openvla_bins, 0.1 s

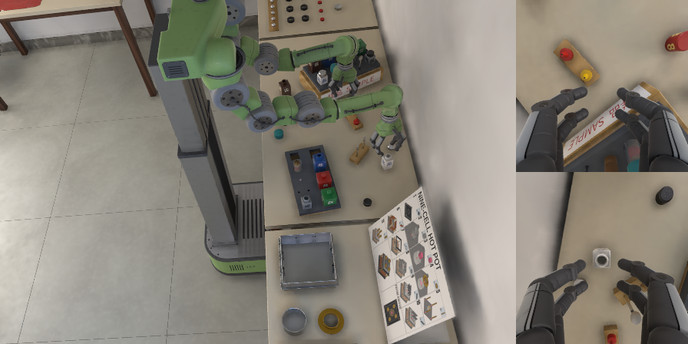R 497 -94 1848, 14 67 72, -95 30 -9, 46, tips 19 -31 147, 18 31 147, -18 31 146, -18 -31 147. L 360 -334 2021, 11 56 82, -93 -23 28, 42, tips 18 29 147, 18 -29 147, -18 -29 147, -18 29 147. Base. Camera 1612, -11 -57 -82

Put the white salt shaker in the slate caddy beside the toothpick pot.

128 129 129 128 128 128 93 128 128 128 128 128 128 128 128 128 128 128 128 128 128 128 128 128 128 86 128 128 128 128 128 128 128 128 128 128 128 128 128 128 128
